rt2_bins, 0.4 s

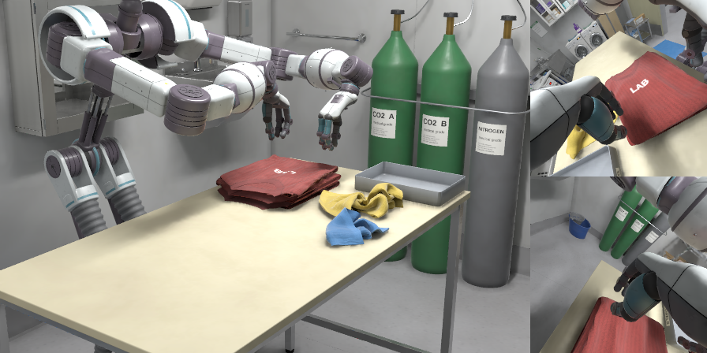R 430 351 148, 0 -1 -100, 1 100 -1, 24, tips 21 35 153, 30 81 154, 6 80 154. L 646 358 146, -1 1 -100, 0 100 1, 25, tips 21 -35 154, 30 -80 155, 6 -81 155. Base. Camera 1884 -1712 764, -56 77 -29, 81 59 0

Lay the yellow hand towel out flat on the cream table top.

0 132 116 133 128 128 120 170 128 121 128 128 135 128 128 135 128 130 128 130 128 128 133 178 128 133 128 128 123 128 128 123 128 128 128 128
